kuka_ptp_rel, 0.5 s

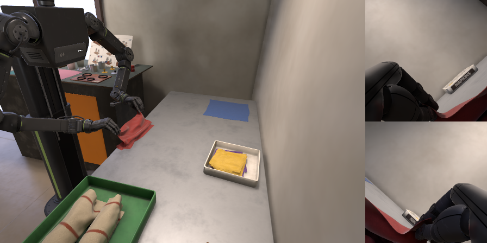R joints -10 37 -56 103 -100 -42 121, 360 -79 871, 72 25 -65, 61 21 76, 0, tips 11 37 105, 17 43 106, 2 40 106, -11 38 102, -23 40 92. L joints 20 54 -95 105 -88 -64 131, 362 150 875, 71 -28 -65, -60 24 -76, 0, tips 10 -34 105, 17 -40 105, 2 -38 105, -11 -38 102, -23 -40 92. Torso joints 852. Base. Camera 858 -811 1383, -21 85 -48, 97 25 3

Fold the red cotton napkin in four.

R: PTP_REL {A1 -2.68, A2 0.47, A3 7.27, A4 13.94, A5 21.18, A6 0.74, A7 -23.08}
L: PTP_REL {A1 4.88, A2 4.50, A3 4.69, A4 12.41, A5 13.34, A6 7.07, A7 -11.40}
